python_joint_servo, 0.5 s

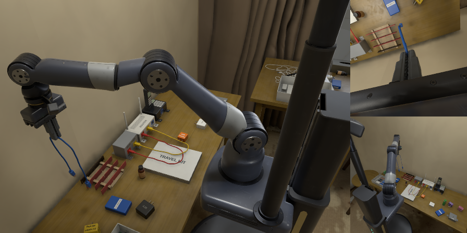R joints -28 52 27 0 100 30, 595 289 392, 0 0 -100, 3 100 0, 4. Torso joints 565. Base. Camera -10 667 894, 35 -72 -60, -91 -41 -4
arm.servo_j([-0.494, 0.916, 0.473, 0.000, 1.751, 0.521])
arm.gripper.move(0.004)
torso.move(0.565)
base.move(0.000, 0.000, 0.000)

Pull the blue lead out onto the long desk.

arm.servo_j([-0.417, 0.803, 0.671, -0.005, 1.663, 0.599])
arm.gripper.move(0.000)
